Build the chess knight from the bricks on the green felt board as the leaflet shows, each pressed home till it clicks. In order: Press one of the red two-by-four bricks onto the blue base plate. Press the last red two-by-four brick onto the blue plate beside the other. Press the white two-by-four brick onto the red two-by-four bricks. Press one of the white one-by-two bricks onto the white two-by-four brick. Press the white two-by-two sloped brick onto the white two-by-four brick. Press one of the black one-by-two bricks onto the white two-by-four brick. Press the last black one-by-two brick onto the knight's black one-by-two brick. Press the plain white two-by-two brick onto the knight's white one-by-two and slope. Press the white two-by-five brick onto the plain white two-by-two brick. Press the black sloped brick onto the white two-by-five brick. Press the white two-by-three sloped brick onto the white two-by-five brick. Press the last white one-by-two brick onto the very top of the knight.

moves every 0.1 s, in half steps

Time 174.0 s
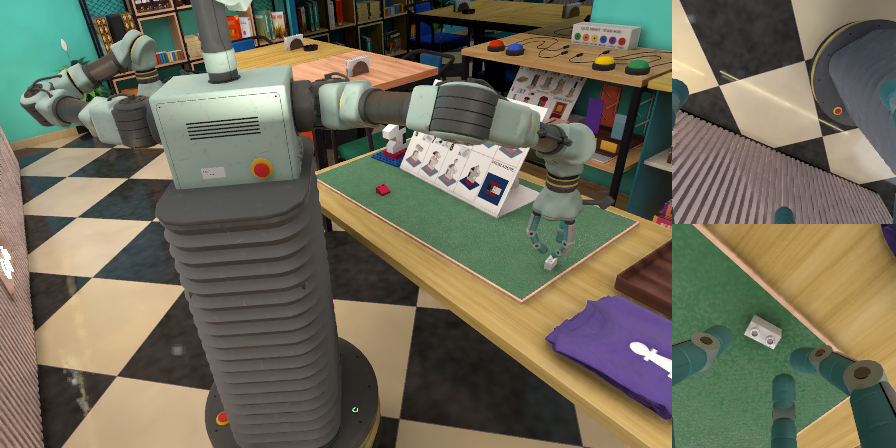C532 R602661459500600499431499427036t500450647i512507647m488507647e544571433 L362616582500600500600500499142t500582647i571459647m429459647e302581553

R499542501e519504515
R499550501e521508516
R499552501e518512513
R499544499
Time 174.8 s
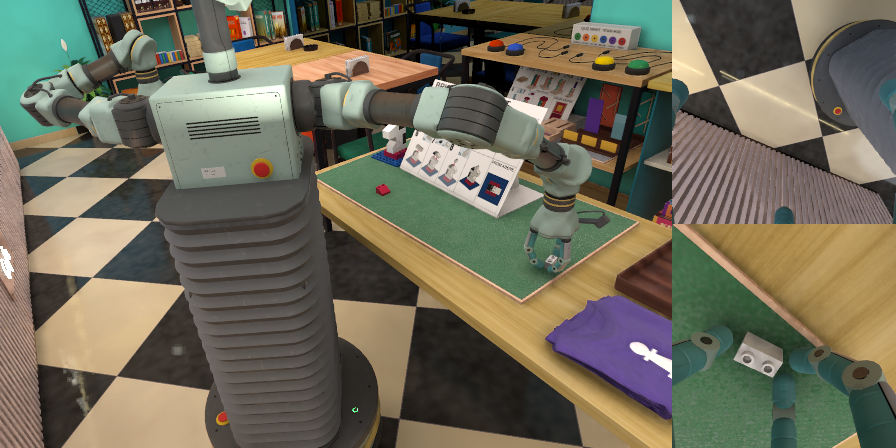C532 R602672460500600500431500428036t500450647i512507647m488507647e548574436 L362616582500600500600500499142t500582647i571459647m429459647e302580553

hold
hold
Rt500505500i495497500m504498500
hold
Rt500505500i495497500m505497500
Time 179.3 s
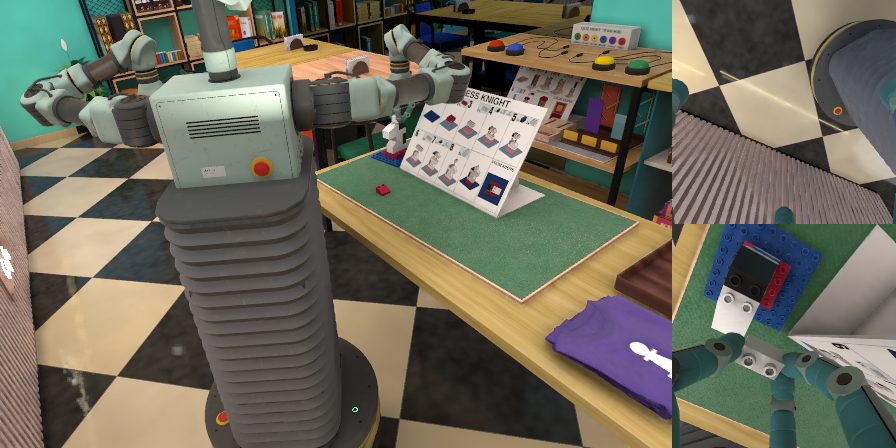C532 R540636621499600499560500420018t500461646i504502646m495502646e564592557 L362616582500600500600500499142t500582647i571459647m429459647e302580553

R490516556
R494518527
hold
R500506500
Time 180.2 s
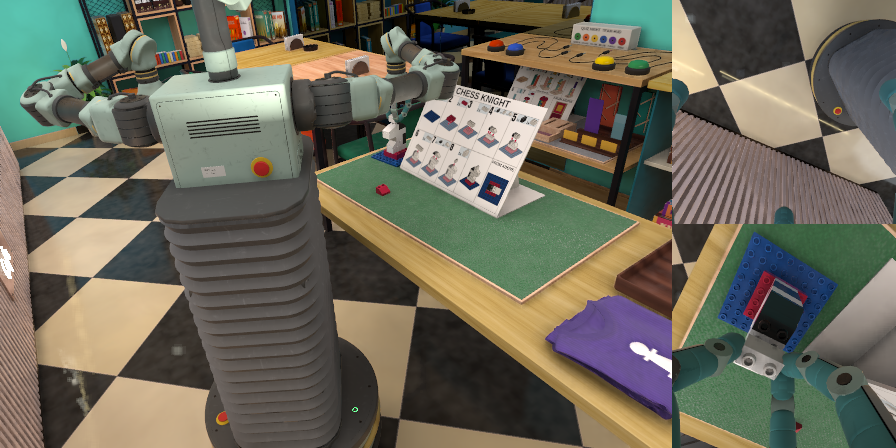C532 R539640629500600500562500422018t500461646i504502646m495502646e560592562 L362616582500600500600500499142t500582647i571459647m429459647e302580553

R500502497503496497500
hold
R500500497
hold
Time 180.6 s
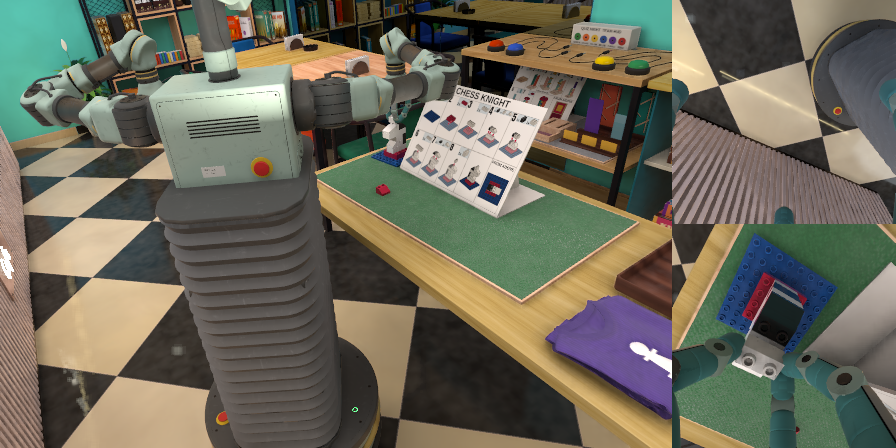C532 R539640629501600501563500423018t500461646i504502646m495502646e560593562 L362616582500600500600500499142t500582647i571459647m429459647e302580553

hold
R500498497
R500500497501500501500
R501502496
R501506496
R500508497
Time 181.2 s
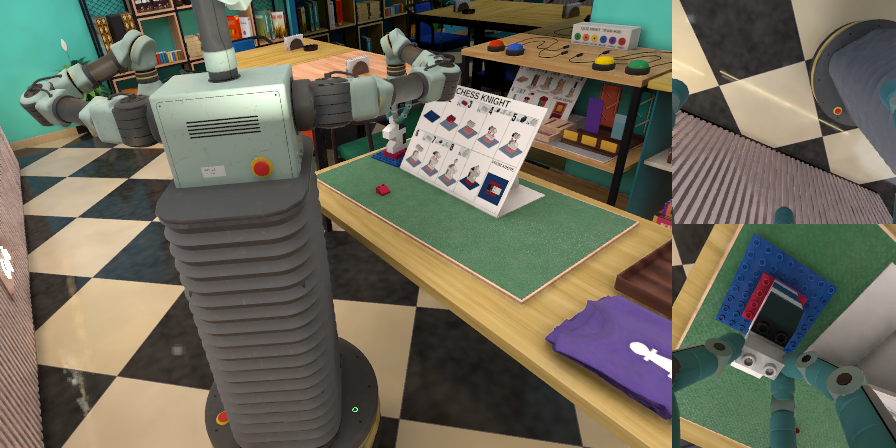C532 R539641629501600501563501423018t500461646i504502646m495502646e560593561 L362616582500600500600500499142t500582647i571459647m429459647e302580553

R499508499501500499500
R499510499t500527491
R499510499
R500512497
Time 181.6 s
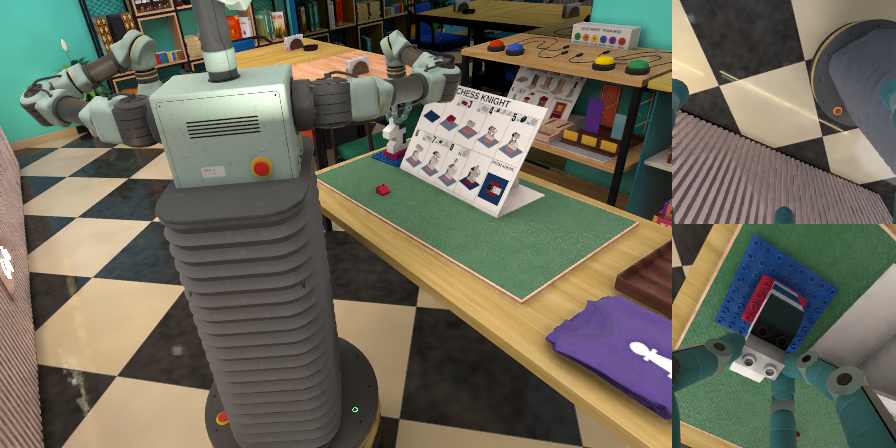C532 R539642629501600502563501423018t500461646i504502646m495502646e560594561 L361616582500600500600500499142t500582647i571459647m429459647e302580553

R500512497
R500514497
hold
R501498499500500500500
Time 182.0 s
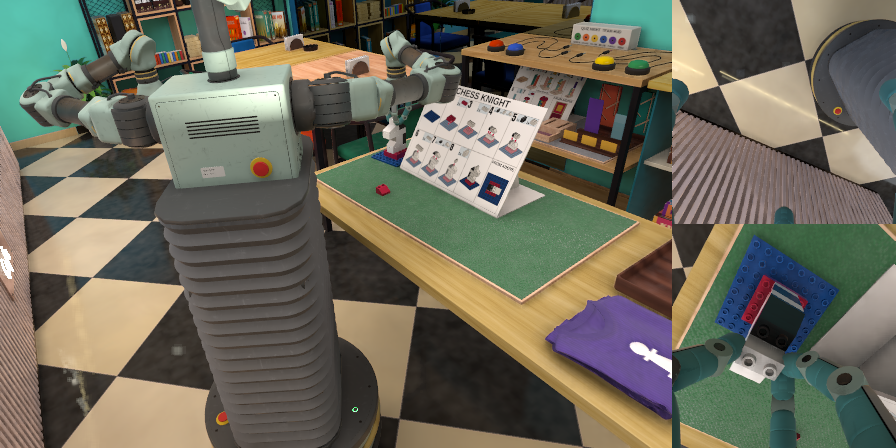C532 R539642628501600503563502423018t500461646i504502646m495502646e560594561 L361616582500600500600500499142t500582647i571459647m429459647e302580553

hold
hold
hold
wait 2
R500498497499500499500t500520495i476486481m524487482
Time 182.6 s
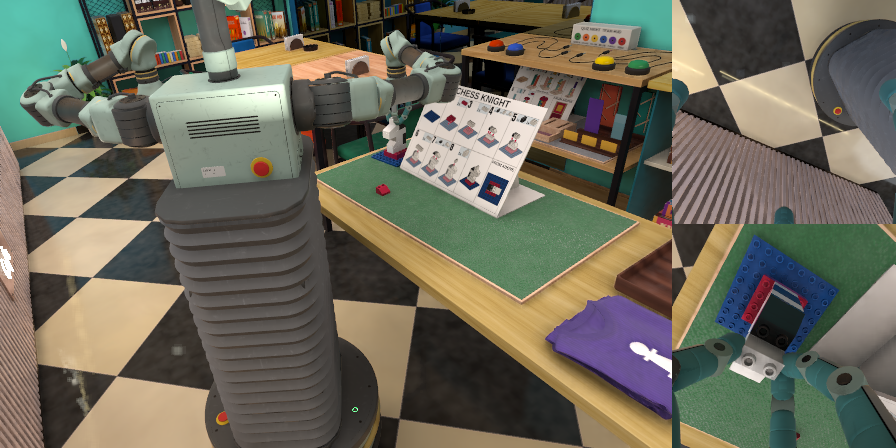C532 R539642629501600503563501423018t500461646i504502646m495502646e561594561 L361616582500600500600500499142t500582647i571459647m429459647e302580553

Rt500506499i492496496m508496496
R500496497t500499500i501500500m499500500
R500494497t500498500i502501500m498501500
R499484499t500498499i502501499m498501499
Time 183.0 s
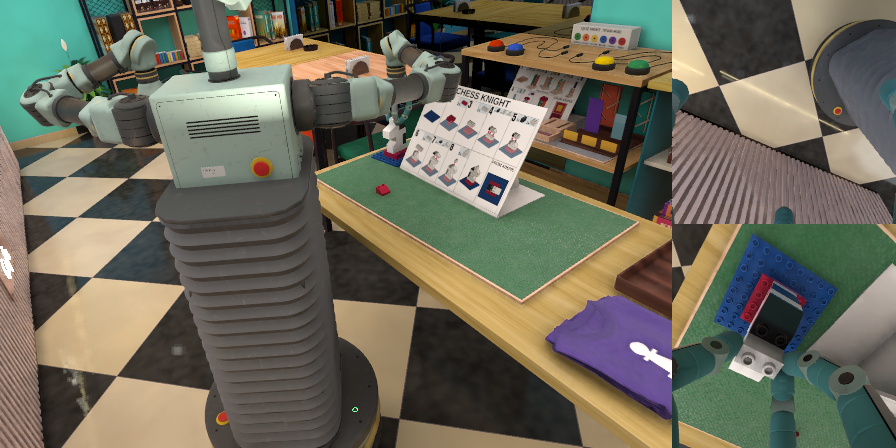C532 R539642628502600502563500423023t500458646i506503647m492503647e560594561 L361616582500600500600500499142t500582647i571459647m429459647e302580553

R497470497t500497499i504502499m496502499
R497440492t500487500i518510499m482511499
R492416482t500480501i531518500m470518500
R485402463t500485501i529518500m472517500
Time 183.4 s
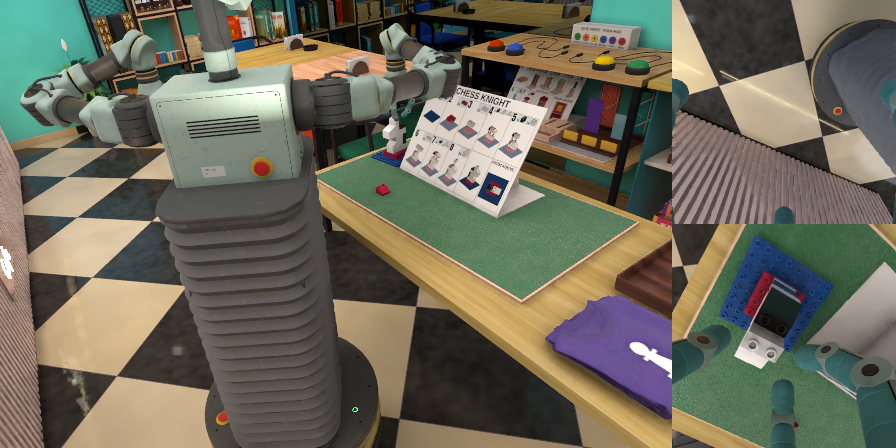C532 R539635628502600502563501423055t500445646i522512647m477512647e561590561 L362616582500600500600500499142t500582647i571459647m429459647e302580553

R477402442t500495500e520442478 Le504500504
R469416421t500503500i508505500
R465436410t500505500
R469460418t500506500
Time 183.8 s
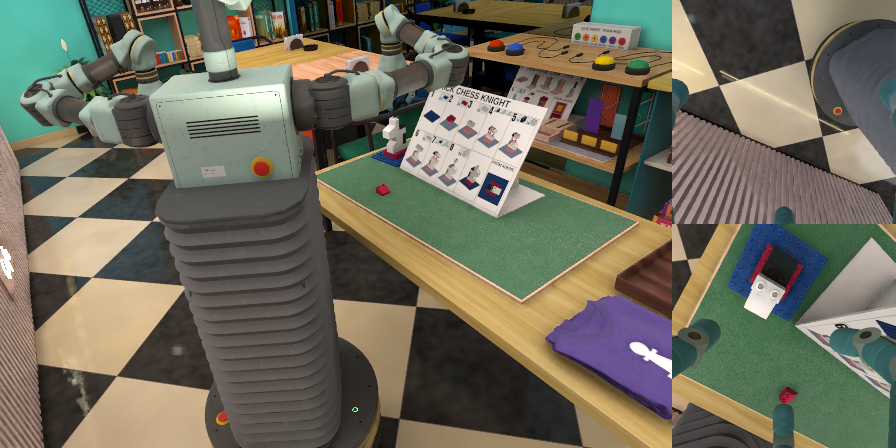C532 R535621618502600503563501423085t500442647i540523647m459523646e565582556 L361616582500600500600500499142t500582647i571459647m429459647e302580553

R475478438t500506500
R485490463499500501500t500507500
Rt500507500
Rt500506500
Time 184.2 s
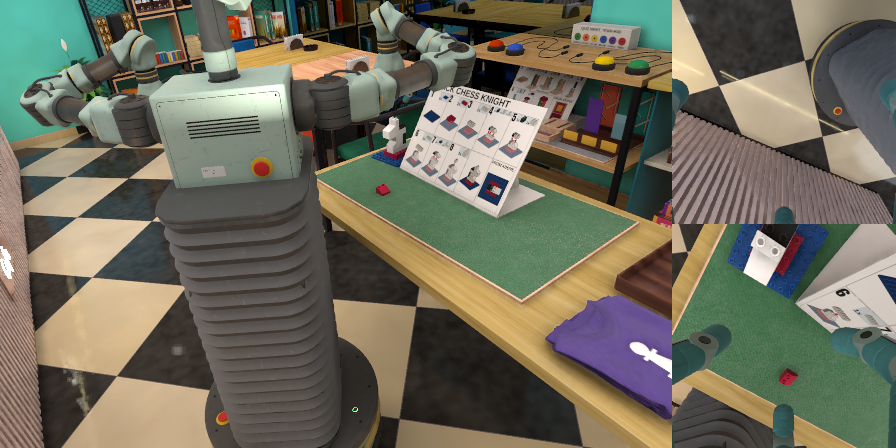C532 R532619610501600502563501423080t500450647i540523647m459523646e567581552 L362616582500600500600500499142t500582647i571459647m429459647e302580553

hold
hold
hold
hold
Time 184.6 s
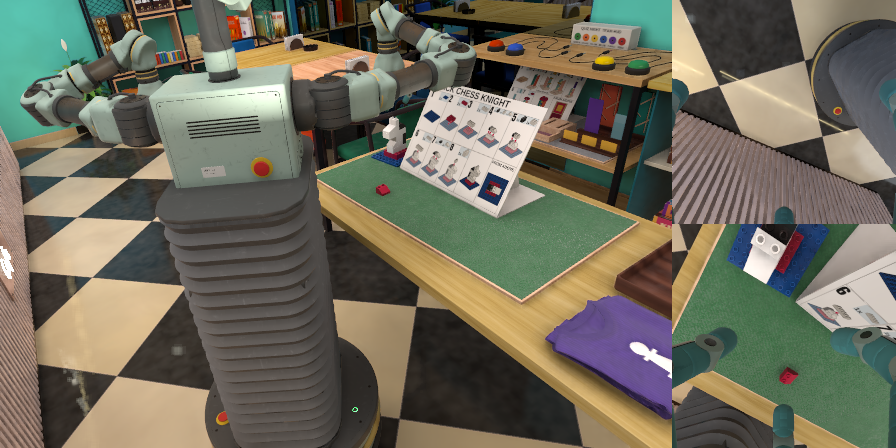C532 R532619610501600502563501423078t500453647i540523647m459523646e567581552 L362616582500600500600500499142t500582647i571459647m429459647e302580553

hold
hold
hold
hold
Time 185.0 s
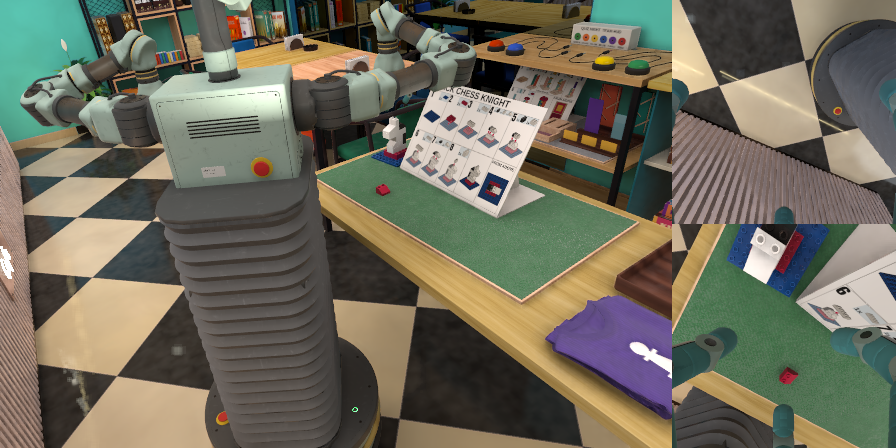C532 R532619610501600502563501423078t500453647i540523647m459523646e567581552 L362616582500600500600500499142t500582647i571459647m429459647e302580553

done
